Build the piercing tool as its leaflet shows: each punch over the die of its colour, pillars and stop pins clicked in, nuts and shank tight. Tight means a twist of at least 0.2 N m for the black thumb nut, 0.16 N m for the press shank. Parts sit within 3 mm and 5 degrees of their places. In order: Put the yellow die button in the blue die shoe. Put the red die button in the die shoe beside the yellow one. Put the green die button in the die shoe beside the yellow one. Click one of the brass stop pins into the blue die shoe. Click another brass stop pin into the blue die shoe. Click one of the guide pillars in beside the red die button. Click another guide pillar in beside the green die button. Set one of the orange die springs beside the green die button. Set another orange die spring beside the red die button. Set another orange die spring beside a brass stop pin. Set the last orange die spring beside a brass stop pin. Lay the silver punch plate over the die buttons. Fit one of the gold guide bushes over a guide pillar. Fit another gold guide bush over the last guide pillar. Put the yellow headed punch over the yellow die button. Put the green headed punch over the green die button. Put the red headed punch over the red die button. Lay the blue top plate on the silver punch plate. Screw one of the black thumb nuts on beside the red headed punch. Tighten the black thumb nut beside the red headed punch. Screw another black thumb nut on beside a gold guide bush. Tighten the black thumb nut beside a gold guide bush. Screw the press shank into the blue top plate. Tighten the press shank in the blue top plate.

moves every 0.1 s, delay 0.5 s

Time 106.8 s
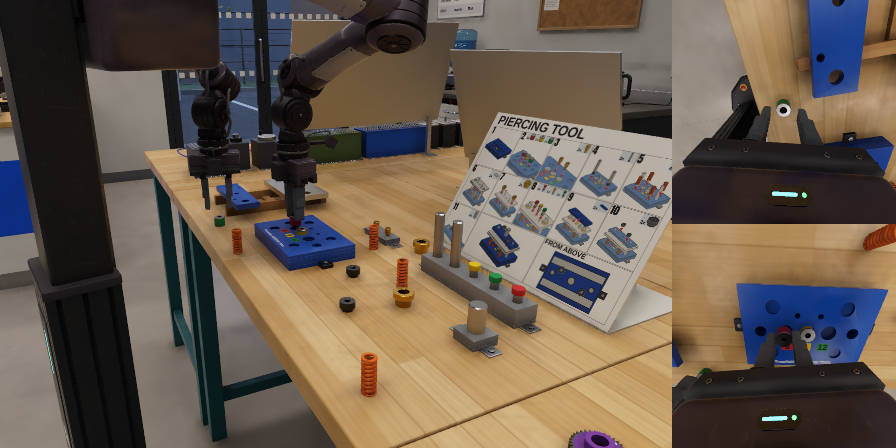C519 R477595515501600499555499416023e522498464 L430598541500600500598500518038e391488592

hold
R501500498 L501500497
R501500497
hold
L500499498
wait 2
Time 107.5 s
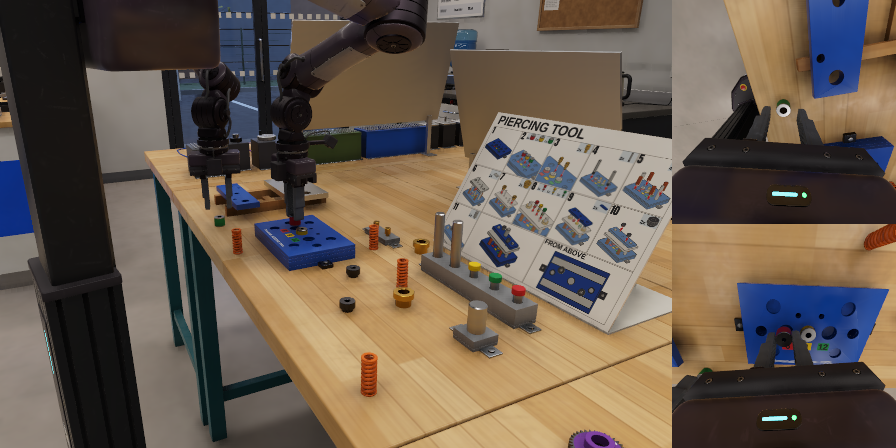C519 R477595515501600499555499416023e522498464 L430598541500600500598500518038e392488592

R500500498
R500501497
R500503497
R499505497
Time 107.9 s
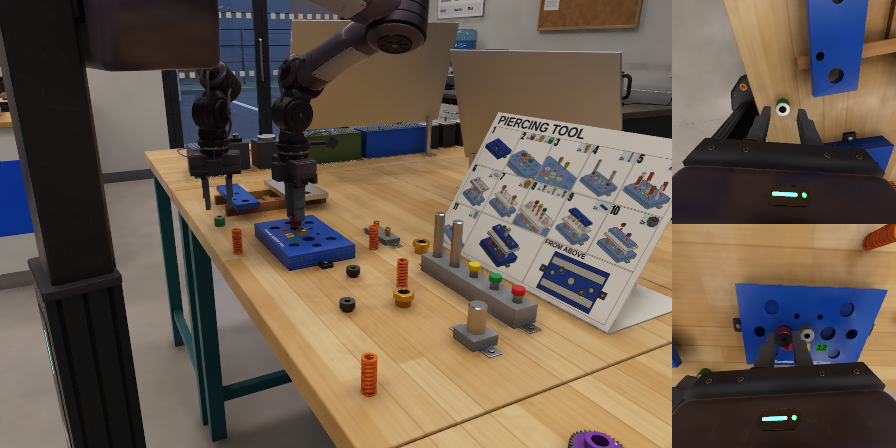C519 R477595514501600499555499416023e522498464 L431598541500600500598500518038e392488592

R499505498
R500505499
R500505498
R500505498
R500504498500500500510
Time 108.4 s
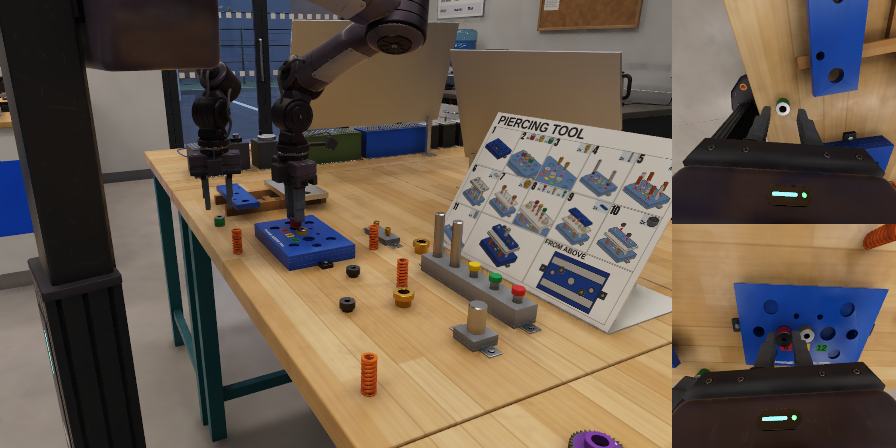C519 R477597514501600499555499416023e522498463 L431598541500600500598500518038e392488592

R500502498500500500509
hold
hold
hold
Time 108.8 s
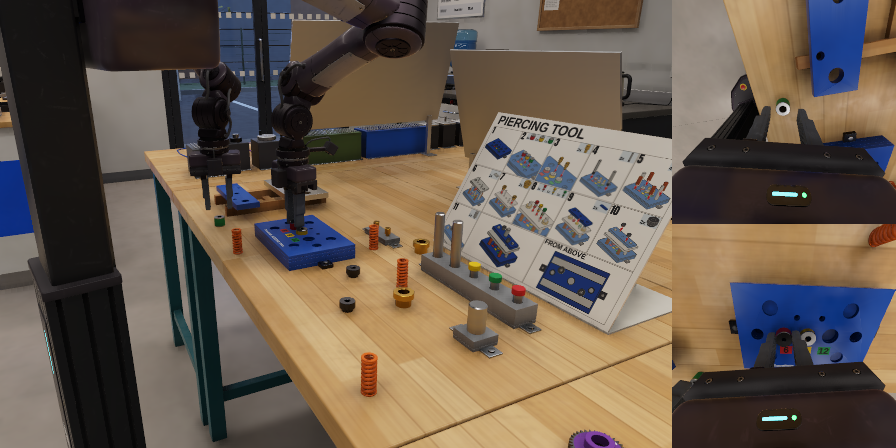C519 R477600514501600500555499416023e521500463 L431598541500600500598500518038e392488592

hold
hold
hold
L499505497
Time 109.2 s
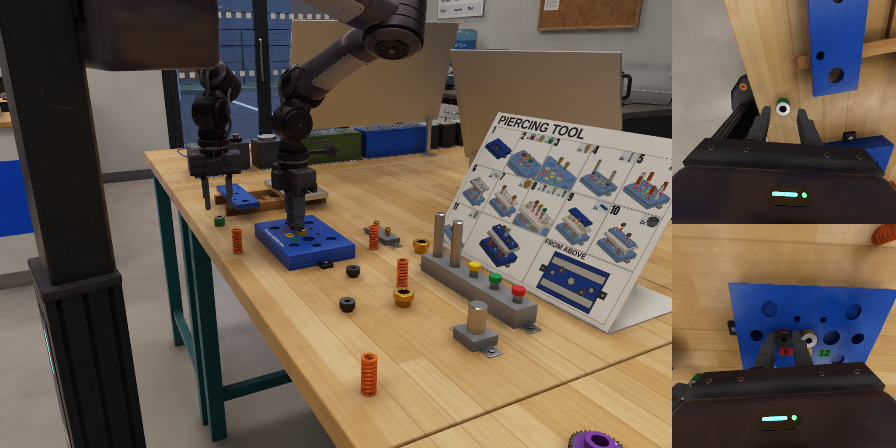C519 R477600514501600500555499416024e521500463 L431598541500600500598500518038e392488592

L498512496
L499515497501499500500
L500513499501499500471
L500508499500500500500
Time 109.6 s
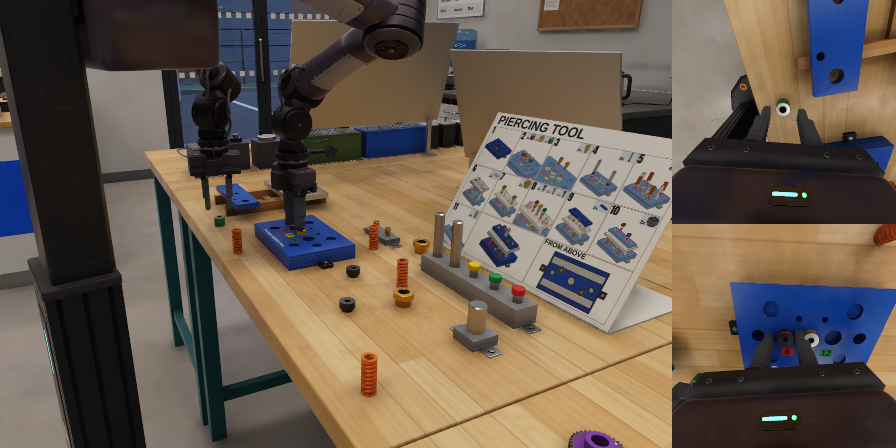C519 R477600514500600500555500416031e521500463 L431598541500600500598500518038e392488592

hold
hold
hold
hold
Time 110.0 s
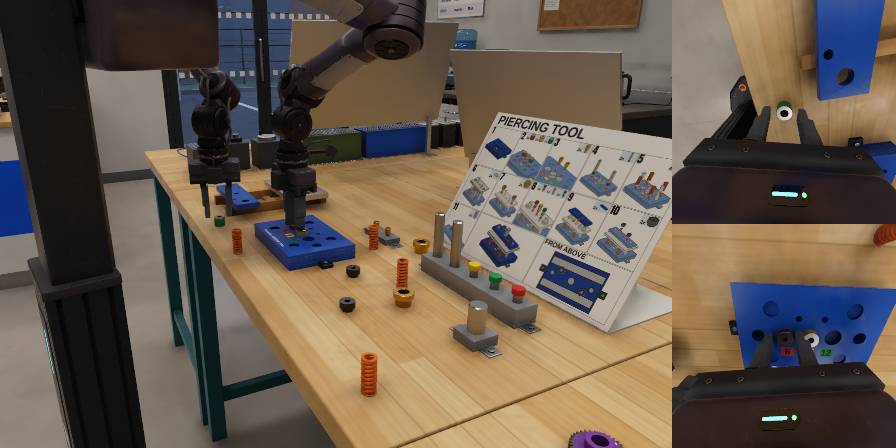C519 R477600514500600500555500416031e521500463 L430604540500600500598500519038e394492591

R501499497
R501492497
R503483495
R510477489
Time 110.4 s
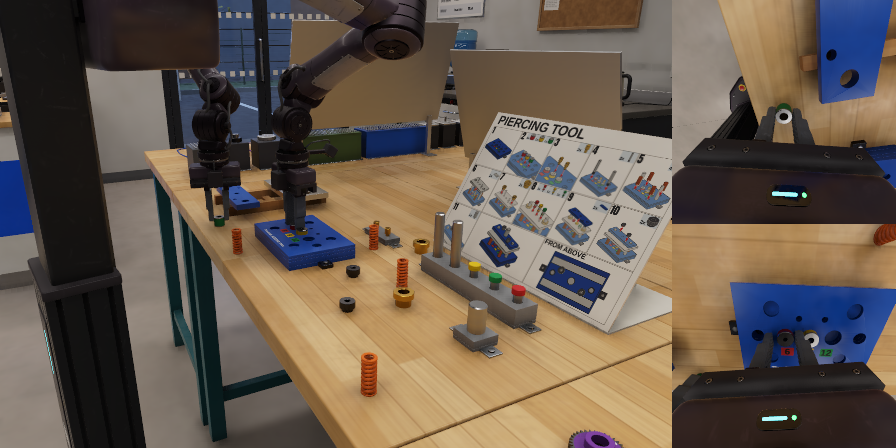C519 R477600514500600500555500416031e521500463 L430605540500600500598500519023e394492591

R517475481500499500500 L500497498
R527475471 L502489496
R535474463 L507480493
R539474460500499500500 L522476482e530498500
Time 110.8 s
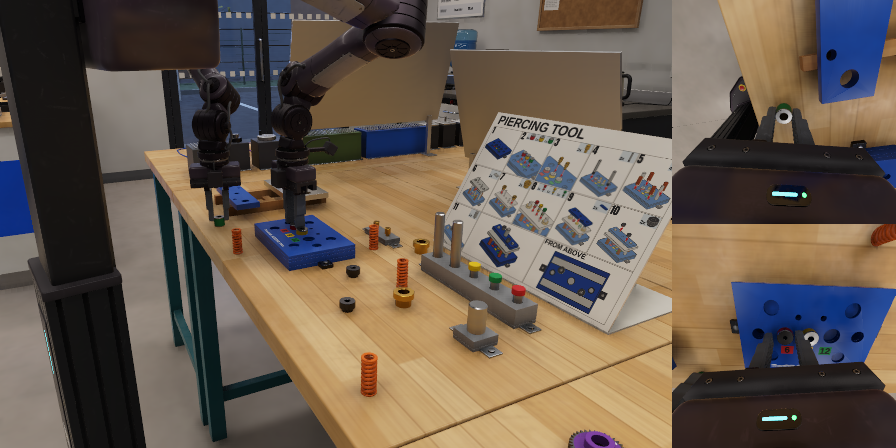C519 R477597513500600500555500416032e522498462 L430605540500600500598500519023e394492591

R540475459500498500500 L537477470e555505494
R541477458 L547482462e569510486
R541477458499499500500 L552487458e571512476
R540477458499499500500 L553489457e567510469
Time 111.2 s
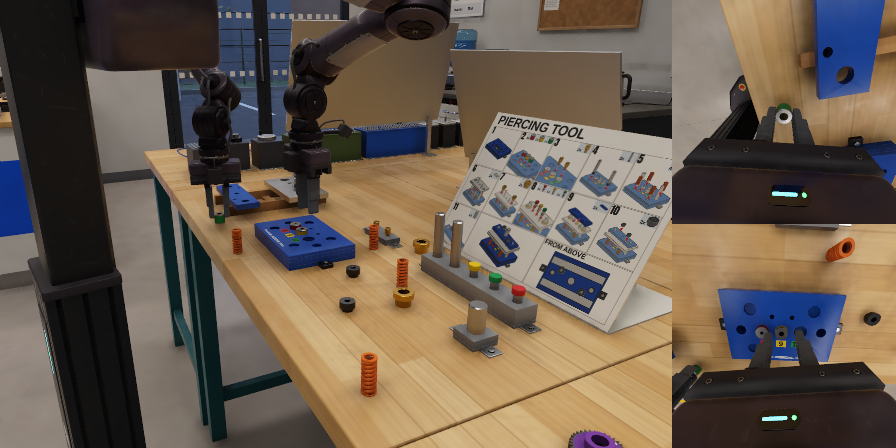C519 R489586502500600500555500417032e531490448 L432600539500600500598500519023e395491592

R539477458500499500500 L553491457e562505464
R537478460500499500500 L553493457e560495460
R534480464 L551494458e552493458
R526485473 L545499464e537499461
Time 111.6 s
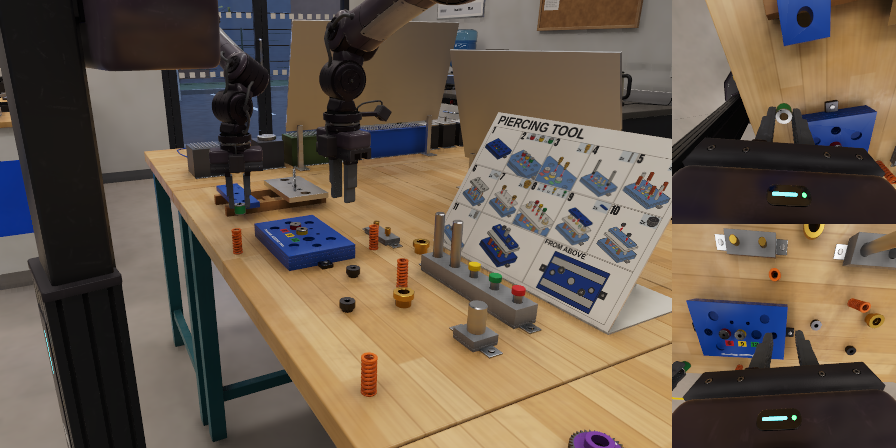C519 R507575484500600500557500418032e535480422 L451592524500600500598500518023e422494585

R517489483 L535504473
R507494493 L519511486
L506515496
R498499501 L499511500
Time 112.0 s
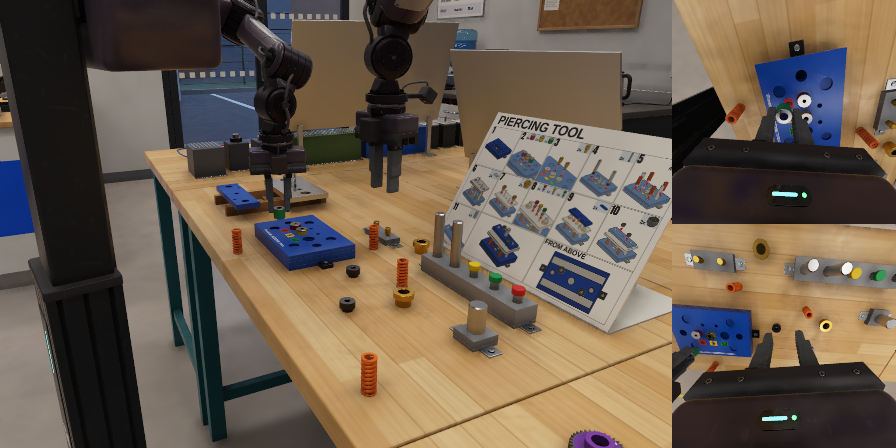C519 R524566466500600500558500419032e530473398 L475589505499600501598500519023e448494568

hold
hold
hold
hold
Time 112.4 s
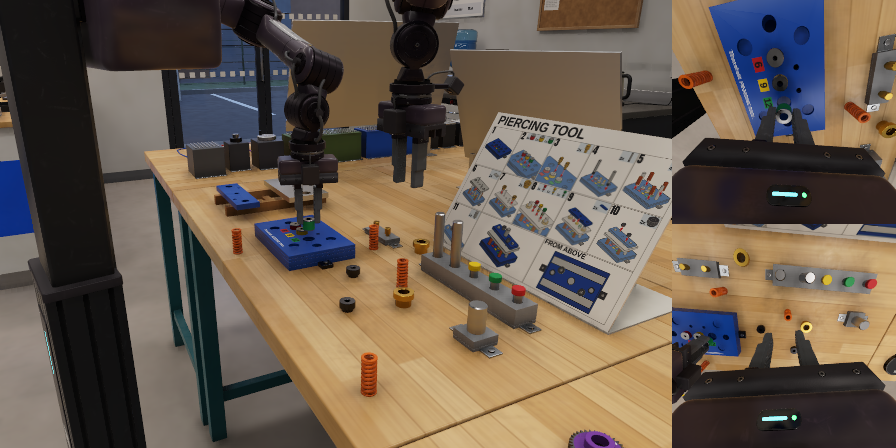C519 R529563462500600500558500419032e527472392 L485594497500600501598500519023e454497558

hold
hold
hold
hold
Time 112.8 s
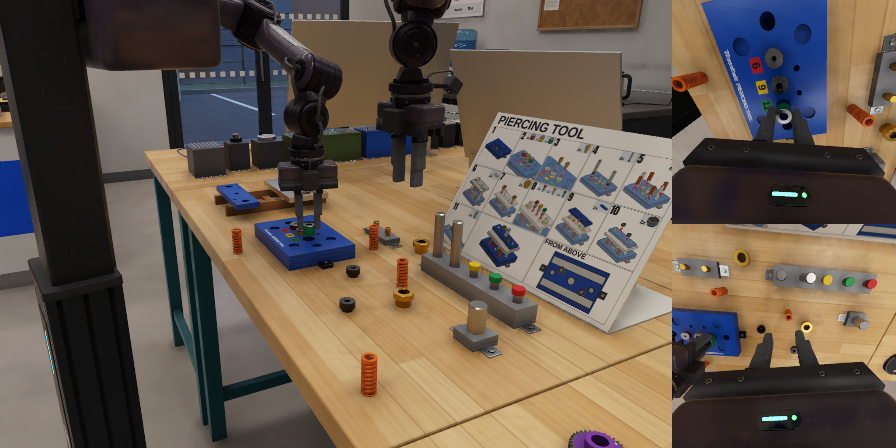C519 R529563462500600500558500419032e527472392 L485595497500600501598500519023e454497557

R498499500 L498499501
R497499501 L498499502
hold
hold
